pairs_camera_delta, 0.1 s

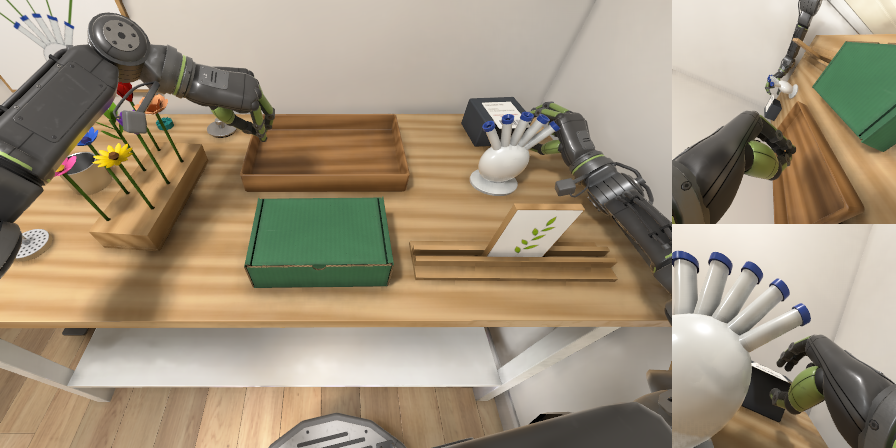R 439 -216 711, -34 -34 88, -3 -93 -37, 35, tips 15 22 124, 24 71 126, 6 73 125, -10 40 66, -21 39 60. L -138 -167 564, 24 31 92, -97 12 22, 0, tips 15 -43 121, 25 -50 126, 5 -50 125, -10 -41 61, -22 -40 54. Base. Camera 1286, 0 -64 -77

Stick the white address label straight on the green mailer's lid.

R: position x=-2 y=-6 z=+8 grip=-7 thumb thumb_x=+0 thumb_y=+3 thumb_z=+0 index index_x=+0 index_y=-6 index_z=-1 middle middle_x=+0 middle_y=-4 middle_z=+0 ring ring_x=+0 ring_y=+0 ring_z=+0 little little_x=+0 little_y=+0 little_z=+0 | L: position x=+0 y=+0 z=+0 thumb thumb_x=+0 thumb_y=+0 thumb_z=+0 index index_x=+0 index_y=-1 index_z=+0 middle middle_x=+0 middle_y=+0 middle_z=+0 ring ring_x=+0 ring_y=+0 ring_z=+0 little little_x=+1 little_y=+0 little_z=+0 | base forward=+0 left=+0 turn_left=+0.0
